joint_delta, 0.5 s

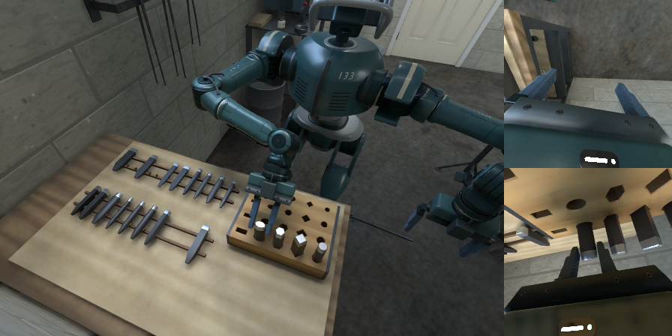R joints 90 11 -90 90 -133 76 -106, 578 51 117, 69 13 -71, -19 98 0, 33. L joints 75 82 -62 109 92 -103 27, 379 420 114, 0 0 -100, 0 100 0, 110. Torso joints 286. Base. Camera 852 190 664, -58 -35 -74, -53 85 1

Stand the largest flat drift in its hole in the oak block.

R520553555546537539541500 L498500499501499503500500 T502 B500500500
